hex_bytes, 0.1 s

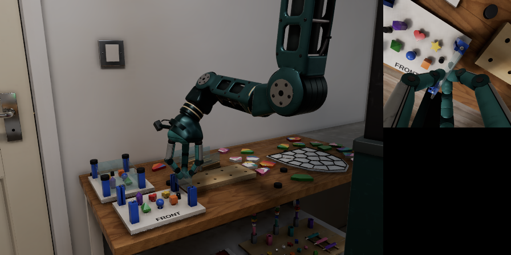R -28 296 756, -7 100 -3, 87 7 49, 2, tips 0 -12 152, 7 4 150, -7 4 150. Base. Camera 381, -1 22 98, 100 3 0

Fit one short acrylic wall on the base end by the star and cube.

7FF80984D800800800FFF800800800800800800800800800800800800
